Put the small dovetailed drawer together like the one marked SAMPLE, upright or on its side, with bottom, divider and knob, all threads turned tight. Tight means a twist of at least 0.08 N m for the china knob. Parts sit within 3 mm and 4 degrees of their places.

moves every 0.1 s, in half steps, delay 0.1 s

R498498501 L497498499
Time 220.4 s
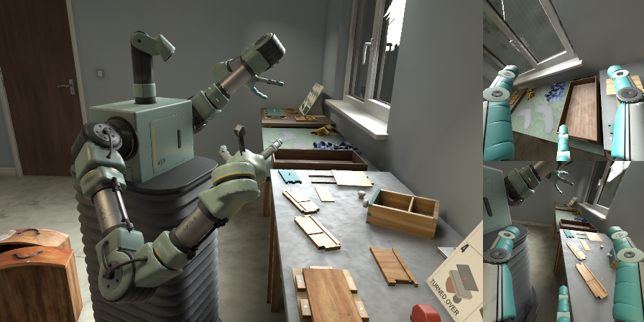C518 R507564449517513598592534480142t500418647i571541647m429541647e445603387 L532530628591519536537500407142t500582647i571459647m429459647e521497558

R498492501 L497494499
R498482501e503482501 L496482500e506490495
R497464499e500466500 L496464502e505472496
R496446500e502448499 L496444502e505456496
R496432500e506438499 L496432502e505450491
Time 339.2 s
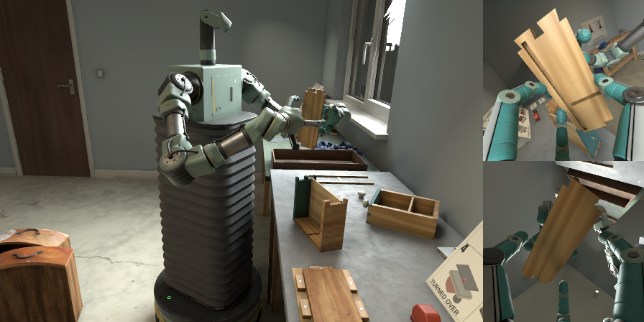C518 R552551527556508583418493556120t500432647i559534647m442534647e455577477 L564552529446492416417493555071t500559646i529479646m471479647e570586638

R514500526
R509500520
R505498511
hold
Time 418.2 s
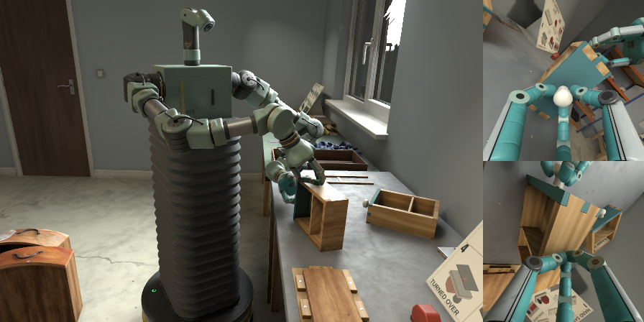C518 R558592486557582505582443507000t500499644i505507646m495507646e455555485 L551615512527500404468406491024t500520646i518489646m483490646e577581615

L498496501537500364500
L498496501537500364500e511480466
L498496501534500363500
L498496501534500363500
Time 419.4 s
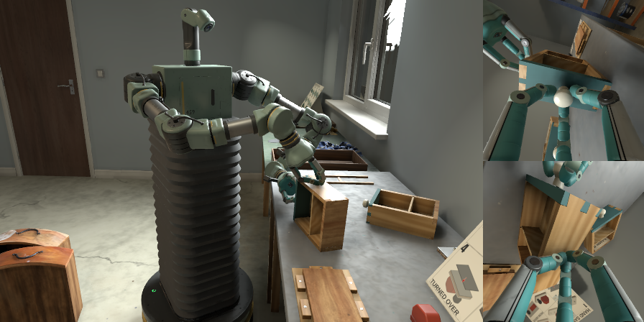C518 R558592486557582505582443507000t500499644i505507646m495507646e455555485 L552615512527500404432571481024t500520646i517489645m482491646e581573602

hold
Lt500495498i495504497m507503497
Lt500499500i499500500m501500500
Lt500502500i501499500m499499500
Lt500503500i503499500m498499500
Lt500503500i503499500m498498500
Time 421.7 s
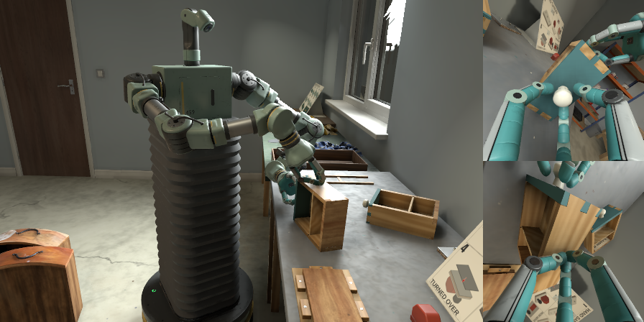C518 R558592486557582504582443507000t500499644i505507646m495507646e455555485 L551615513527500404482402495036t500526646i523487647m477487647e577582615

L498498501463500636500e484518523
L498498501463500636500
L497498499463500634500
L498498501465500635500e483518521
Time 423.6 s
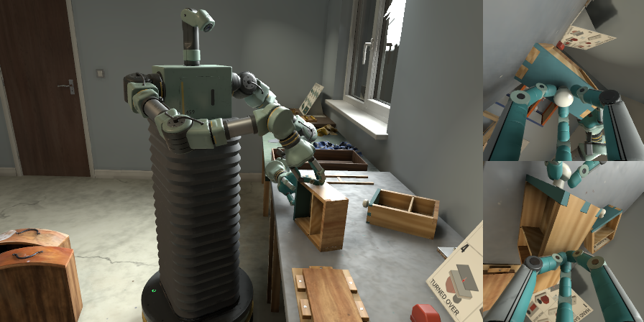C518 R558592486557582505582443507000t500499644i505507646m495507646e455555485 L551615512527500404589461525025t500521646i518489646m483490645e571588623

L498498501532500382500i492505496m507504497
L498498501535500370500m506503497
L498498501535500365500e518480472
L498496501537500364500t500492497i490506495m508505496
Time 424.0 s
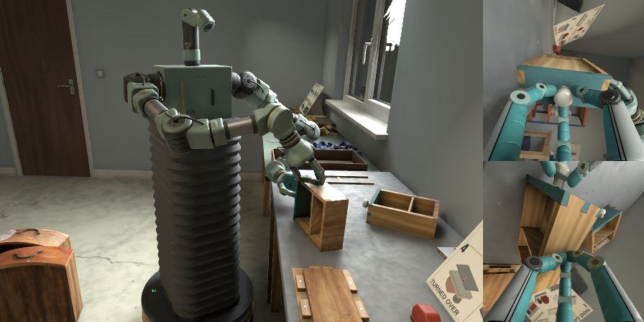C518 R558592486557582505582443507000t500499644i505507646m495507646e455555485 L551615512527500404543410512025t500521646i518489646m483490645e574585619

L498496501537500364500i489507494m510506495
L498496501537500364500t500491496i488508494
L498496501537500364500e515480471
L498496501537500364500
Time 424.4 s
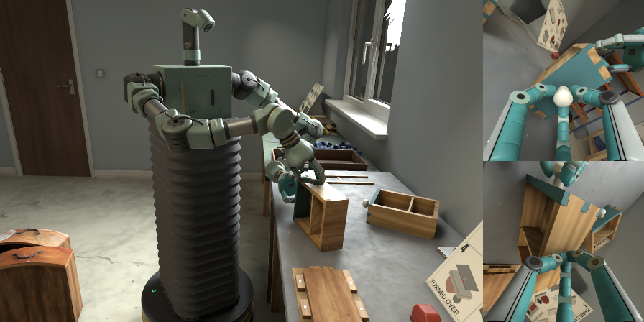C518 R558592486557582505582443507000t500499644i505507646m495507646e455555485 L552615512527500404477403494024t500520646i518489646m483490645e576582616

L496496502536500362500i489509494
L496496502536500362500e514480467
L496496502536500362500
L496496502537500364500
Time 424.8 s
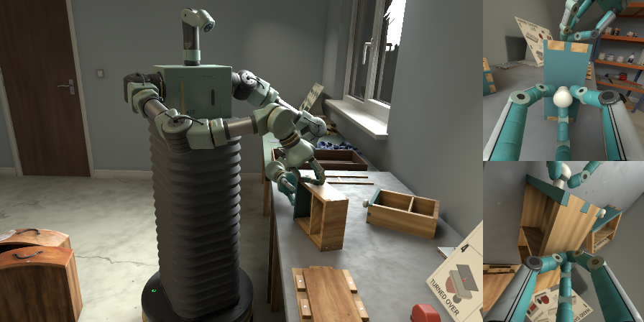C518 R558592487557582505582443507000t500499644i505507646m495507646e455555485 L552615512527500404417449477024t500520645i517488646m483490645e578579612

L496496502537500364500
L496496502537500364500e510478465
L496496502537500364500t500493497m512506494
L496496502533500370500
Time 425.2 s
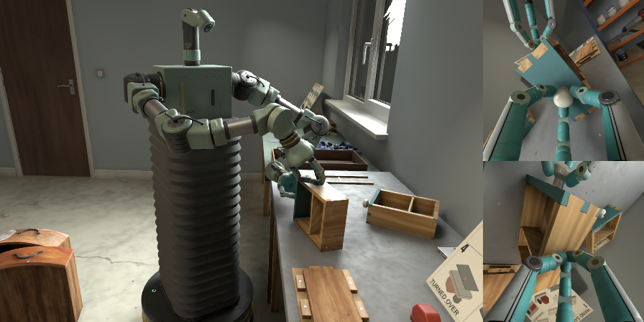C518 R558592487557582505582443507000t500499644i505507646m495507646e455555485 L552615512527500404407526474024t500520645i517489646m482490646e580576607

L496496502524500408500
L496496502513500448500
hold
hold
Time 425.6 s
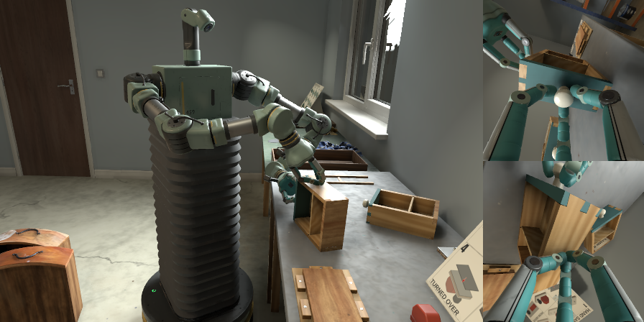C518 R558592487557582505582443507000t500499644i505507646m495507646e455555485 L552615512527500404432570481024t500521646i517489646m482490645e581573603

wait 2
Lt500496498i495505497m506502497
Lt500500501i499500500m501500500
Lt500501500i501499500m499499500
Lt500503500i503499500m498499500
hold
Li502499500
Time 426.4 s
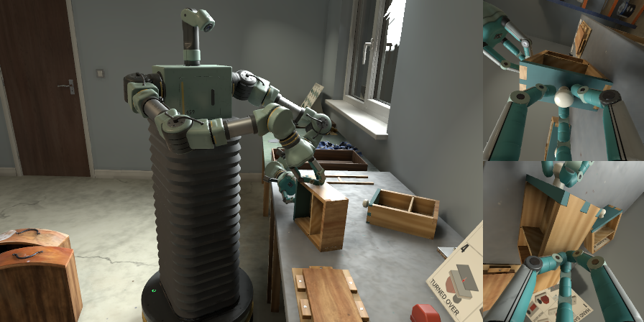C518 R558592486557582504582443507000t500499644i505507646m495507646e455555485 L552615512527500404433572481029t500523646i518488646m480489646e581573602

Lm500499500
hold
L498500501493500523500
L498500501484500565500e498506510
L498498501473500603500
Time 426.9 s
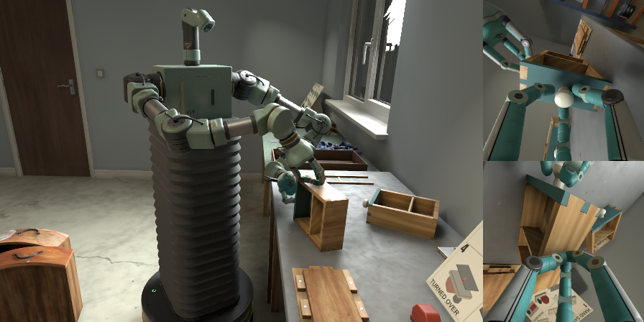C518 R558592486557582504582443507000t500499644i505507646m495507646e455555485 L551615512527499404428567479032t500524646i520487646m479488646e581574603

L498498501467500625500
L500498500464500633500
L500498500464500633500
L498498501463500634500e490518527
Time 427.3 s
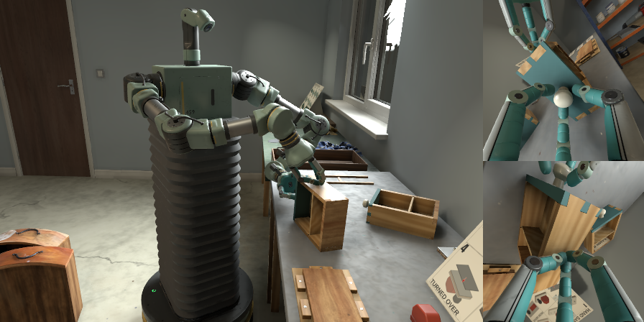C518 R558592486557582504582443507000t500499644i505507646m495507646e455555485 L551615512527500404404512473032t500524646i520487646m479488646e580576607

L498498501463500634500i502500500m499500500
L498498501463500636500t500501500
L499498498463502636500m498499500
L498498501463502636500t500502501i502499501e489516525
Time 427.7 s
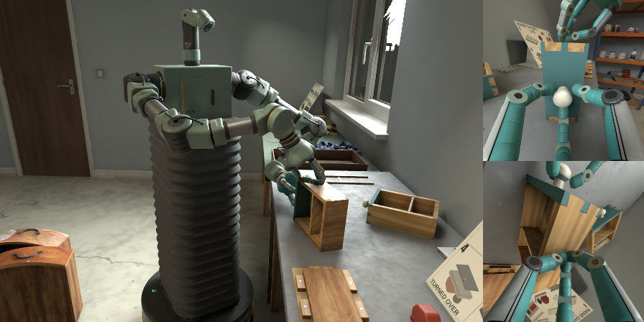C518 R558592486557582505582443507000t500499644i505507646m495507646e455555485 L551615512527500404431430481033t500525646i521487646m479488646e578580613

L498498501463500636500
L498498501463500636500
L498498501463500636500
L498498501463500636500e486518522
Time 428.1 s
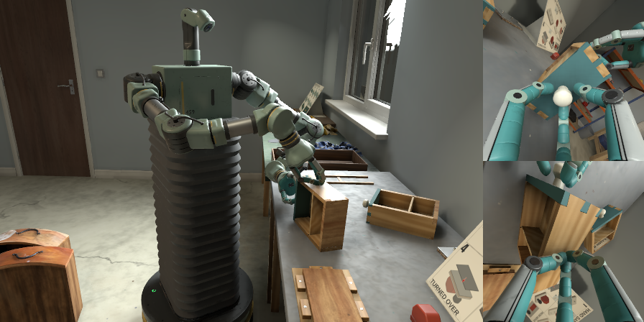C518 R558592486557582505582443507000t500499644i505507646m495507646e455555485 L551615512527500404500400500036t500526647i523487647m477487646e575583618

L500498500463500636500
L499498498463500636500
L499498498463500636500
L498498501470500613500e486514517
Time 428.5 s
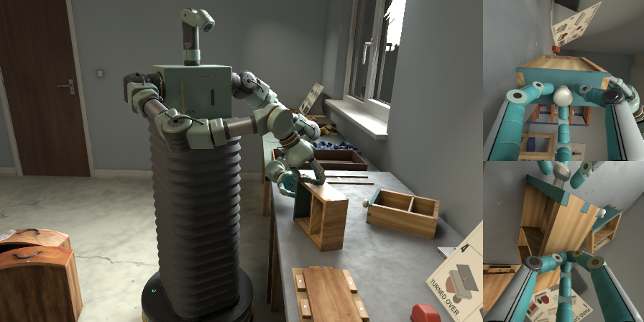C518 R558592486557582505582443507000t500499644i505507646m495507646e455555485 L551615512527500404562424518037t500527647i523487647m477487646e573586620

L498498501481500573500
hold
hold
hold
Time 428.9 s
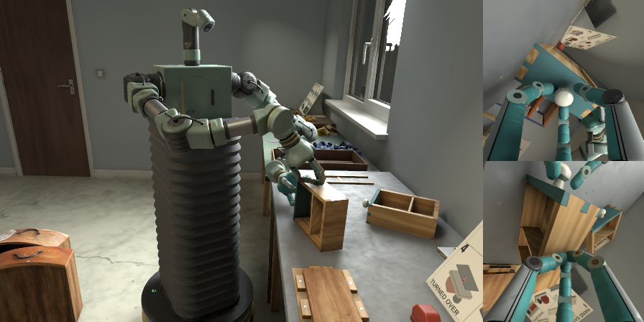C518 R558592486557582504582443507000t500499644i505507646m495507646e455555485 L551615512527500404591466526037t500527647i523487647m477487646e571588623

hold
Lt500495500i496502500m503501501
Li495503500m503502501
Lt500494500m504502501
Lt500496500i496502500m505503500
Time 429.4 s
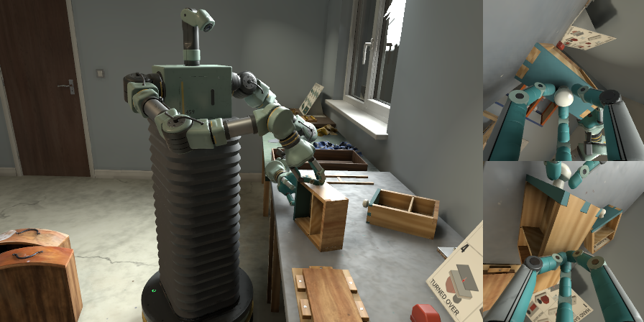C518 R558592486557582504582443507000t500499644i505507646m495507646e455555485 L551615512527500404591467526030t500523647i520489647m479488647e571588623

Lt500496498i496503498m504503498
Lt500493496i491505495m508504495
L497498499503500492500t500492496i490506494m508505495
L498498501511500457500t500493497i492505496m506503497
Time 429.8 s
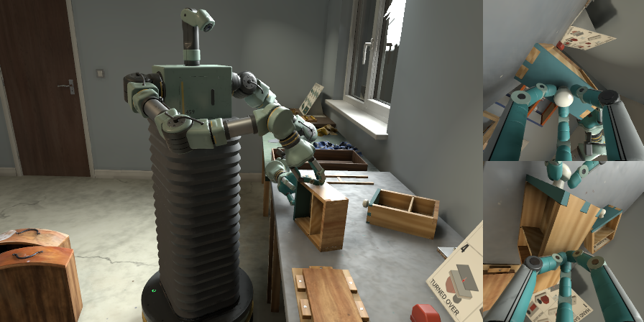C518 R558592487557582505582443507000t500499644i505507646m495507646e455555485 L552615512527500404590466526025t500521646i518489646m483490646e571588623

L496498502522500415500t500492497i490506495m508504496
L497498503531500385500t500491496i489507494m510505495
L496498502535500370500t500490496i488508494e519480474
L496498502537500364500
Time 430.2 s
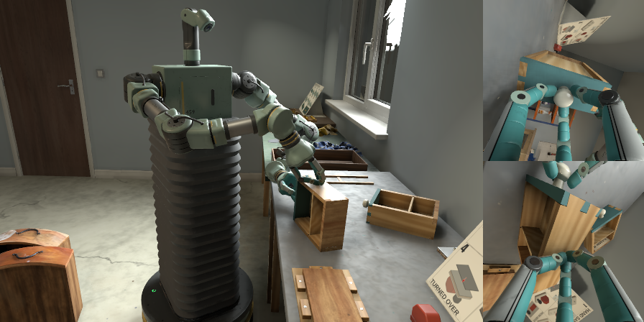C518 R558592487557582505582443507000t500499644i505507646m495507646e455555485 L552615512527500404559421517024t500520646i517489646m483490645e573586620

L496496502538500362500
L497496503538500362500
L497496503538500363500e517478470
L497498503537500364500
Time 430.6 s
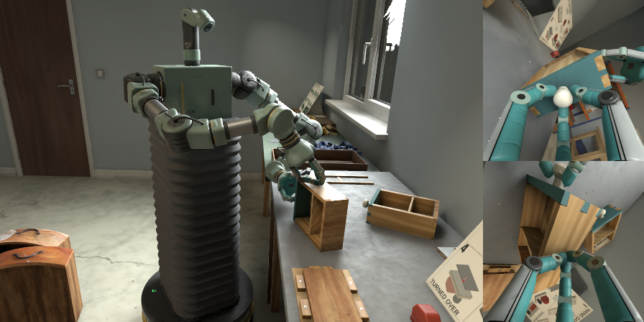C518 R558592487557582505582443507000t500499644i505507646m495507646e455555485 L552615512527500404496400499024t500520646i517489646m483490645e575583617

L496498502537500364500i488510493
L497498503536500362500
L497496503538500362500e514478467
L497496503538500362500
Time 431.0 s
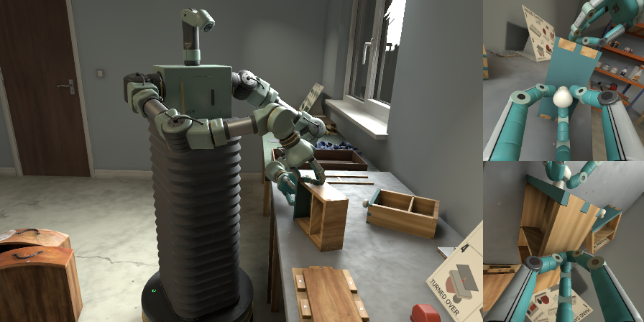C518 R558592487557582505582443507000t500499644i505507646m495507646e455555485 L552615512527500404423440478024t500519646i517489646m483490645e578579612

L496496502538500362500
L496496502536500362500
L496496502536500362500e510480465
L497496503537500364500
